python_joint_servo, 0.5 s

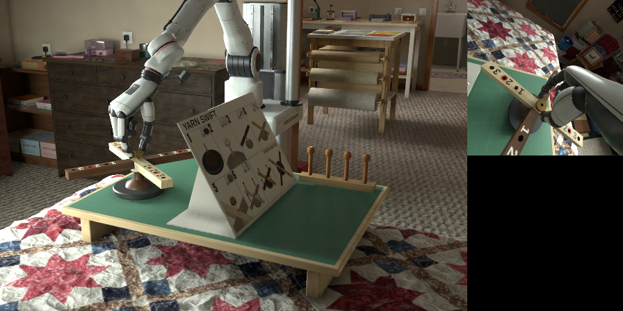R joints -3 32 87 -40 38 40, 778 -2 901, -4 1 -100, 90 -43 -4, 15, tips 9 41 176, 35 92 178, 9 64 99, -14 59 88, -31 57 80. Torso joints 470. Base. Camera 1986 886 1348, -86 -41 -30, -43 90 0
arm.servo_j([-0.054, 0.566, 1.523, -0.698, 0.665, 0.701])
arm.gripper.move(0.015)
arm.move_thumb(0.009, 0.041, 0.176)
arm.move_index(0.035, 0.092, 0.178)
arm.move_middle(0.009, 0.064, 0.099)
arm.move_ring(-0.014, 0.059, 0.088)
arm.move_little(-0.031, 0.057, 0.080)
torso.move(0.470)
base.move(0.000, 0.000, 0.000)

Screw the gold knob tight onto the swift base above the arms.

arm.servo_j([-0.054, 0.566, 1.522, -0.699, 0.666, 0.702])
arm.gripper.move(0.000)
arm.move_thumb(0.014, 0.058, 0.176)
arm.move_index(0.035, 0.074, 0.175)
arm.move_middle(0.009, 0.063, 0.099)
